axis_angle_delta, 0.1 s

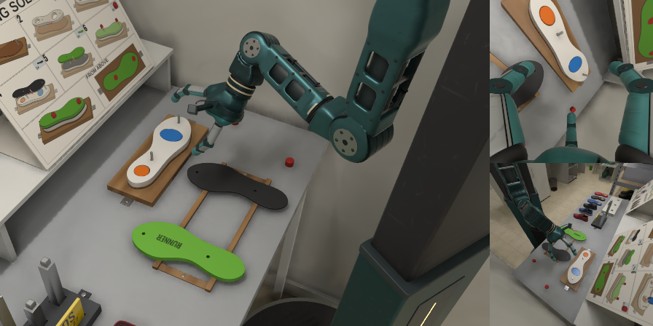R 425 135 149, 57 22 -79, 75 -52 40, 129, tips 0 -73 153, 63 36 153, -63 37 153. Base. Camera -366 593 934, 57 -43 -71, -54 -84 8

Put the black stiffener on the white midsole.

position: -1.8 -0.1 -3.2; rotation: -0.37 0.92 0.11 8.8; gripper: 12.9; thumb: 0.0 0.0 0.0; index: 0.0 0.0 0.0; middle: 0.0 0.0 0.0
base: 0.0 0.0 0.0
